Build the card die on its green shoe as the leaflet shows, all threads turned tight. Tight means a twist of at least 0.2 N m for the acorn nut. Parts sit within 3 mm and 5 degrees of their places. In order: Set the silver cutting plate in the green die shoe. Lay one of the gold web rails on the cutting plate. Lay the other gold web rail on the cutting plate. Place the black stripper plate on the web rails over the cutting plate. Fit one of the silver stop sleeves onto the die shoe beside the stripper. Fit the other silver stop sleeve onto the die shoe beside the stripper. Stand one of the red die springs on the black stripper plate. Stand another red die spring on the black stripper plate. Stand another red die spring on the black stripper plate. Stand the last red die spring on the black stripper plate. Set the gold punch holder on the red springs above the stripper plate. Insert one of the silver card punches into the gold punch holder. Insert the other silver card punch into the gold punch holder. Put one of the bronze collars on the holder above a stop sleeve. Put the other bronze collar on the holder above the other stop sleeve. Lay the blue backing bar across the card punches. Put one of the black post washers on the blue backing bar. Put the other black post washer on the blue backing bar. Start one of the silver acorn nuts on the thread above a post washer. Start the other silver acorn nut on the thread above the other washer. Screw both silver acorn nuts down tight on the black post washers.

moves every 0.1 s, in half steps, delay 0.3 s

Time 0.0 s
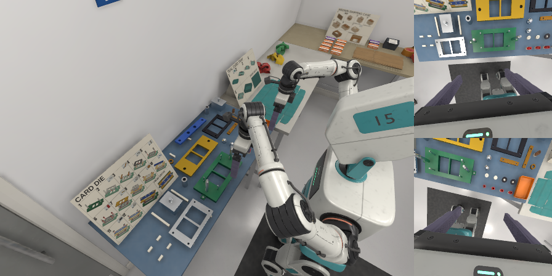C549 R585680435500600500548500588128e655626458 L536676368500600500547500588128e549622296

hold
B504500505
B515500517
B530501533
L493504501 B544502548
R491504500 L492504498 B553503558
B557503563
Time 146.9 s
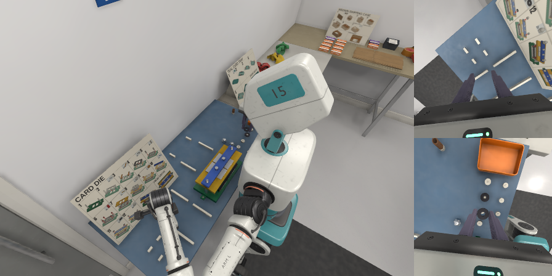C549 R563734471500600502586501449035e633675496 L465730323500600500451500587051e496677257

R436460399
R437468402e375432469
R441480408e390442461
R456500431e418468466
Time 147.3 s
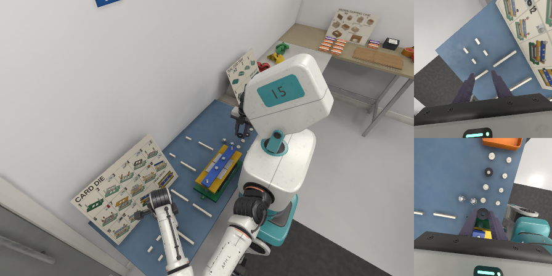C549 R548723447500600502586501449035e604657500 L465730323500600499451500587051e496677257

R471516459e451492482
R487516482e479502494
R496506496497500501500
hold
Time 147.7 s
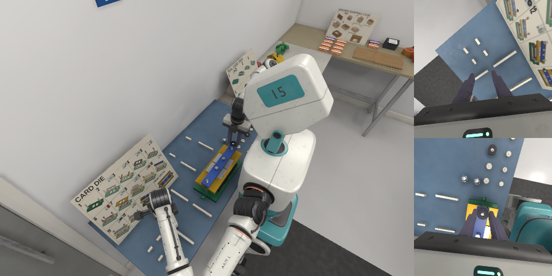C549 R538721430501600502586500449035e579645492 L465730323500600500451500587051e496677257

hold
R499508502
R500514500
R500516500
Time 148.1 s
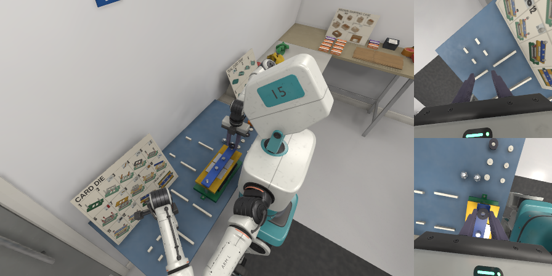C549 R537722428500600500586500449035e577646491 L465730323500600500451500587051e496677257

R500514500
R500514500
R500514500
R500512500
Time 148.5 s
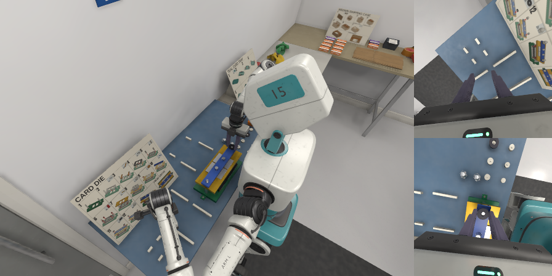C549 R537725428500600500586500449035e576647491 L465730323500600500451500587051e496677257

R500510500
hold
hold
R500502500498500499513
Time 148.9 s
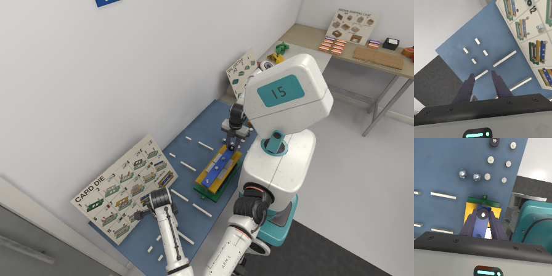C549 R537728428500600500586500449035e575648492 L465730323500600500451500587051e496677257

hold
R500502500500500500500
hold
hold
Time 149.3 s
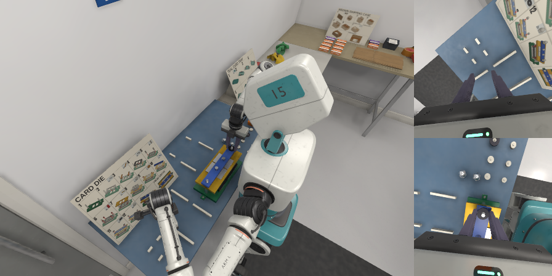C549 R537728428500600500586500449035e575648492 L465730323500600500451500587051e496677257

hold
R499496502
R501476503
R501458512
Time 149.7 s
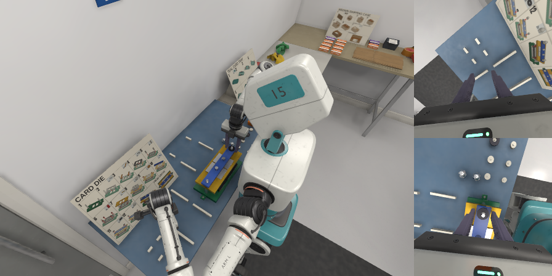C549 R537728428500600500586500449048e575649492 L465730323500600500451500587051e496677257

R506464546
R516484581e584522533
R526514600e600542536
R535540605e605562532
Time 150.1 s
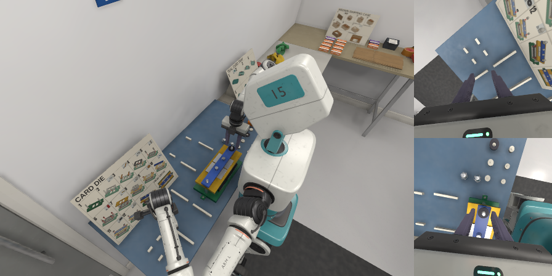C549 R537722431500600500586500449048e577647492 L465730323500600500451500587051e496677257

R546552601e610568521
R556554595e615566508
R566554588
R572556580
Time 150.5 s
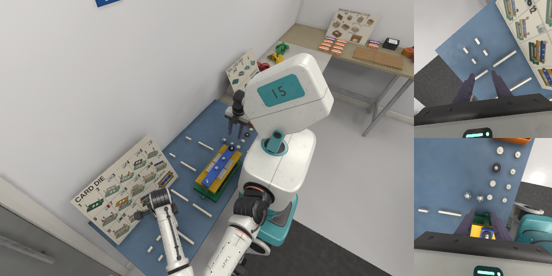C549 R543727452500600499586500449048e599657500 L465730323500600500451500587051e496677257

R574556570
R571554560
R554546540
R531536522
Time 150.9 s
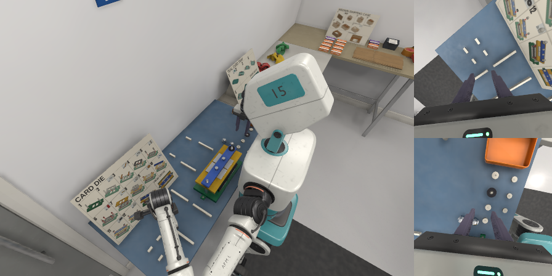C549 R558739471500600499586500449048e625672498 L465730323500600500451500587051e496677257

R513520509
hold
hold
hold
